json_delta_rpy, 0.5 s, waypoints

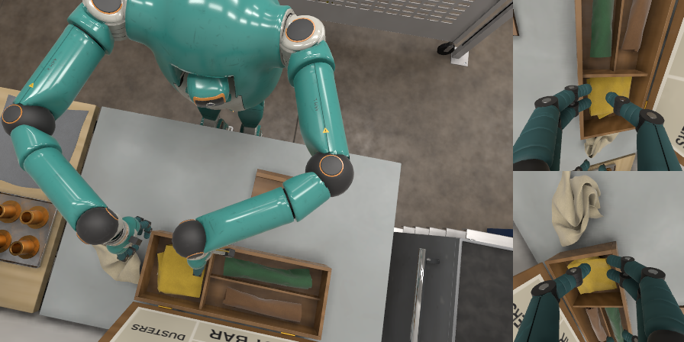R 580 -96 1006, 20 -1 -98, -96 20 -19, 23, tips 0 -20 145, 12 20 146, -12 19 146. L 582 90 1007, 25 0 -97, 97 -1 25, 20, tips 0 19 145, 12 -18 147, -12 -18 147. Base. Camera 462 205 1804, -16 -3 -99, -20 98 0

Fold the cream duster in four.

{"right": {"position": {"x": -4.0, "y": -33.7, "z": -1.9}, "rotation": {"roll": 5.1, "pitch": 3.4, "yaw": -33.0}, "grip": 0.20, "thumb": {"thumb_x": 0.0, "thumb_y": -1.6, "thumb_z": 0.1}, "index": {"index_x": 0.0, "index_y": 0.9, "index_z": 0.7}, "middle": {"middle_x": 0.0, "middle_y": 1.4, "middle_z": 0.2}}, "left": {"position": {"x": 0.2, "y": -0.2, "z": 0.5}, "grip": 0.15, "thumb": {"thumb_x": 0.0, "thumb_y": -0.3, "thumb_z": 0.1}, "index": {"index_x": 0.0, "index_y": -0.3, "index_z": 0.1}, "middle": {"middle_x": 0.0, "middle_y": 0.7, "middle_z": -0.2}}, "base": {"forward": 0.1, "left": 0.0, "turn_left": 0.0}}
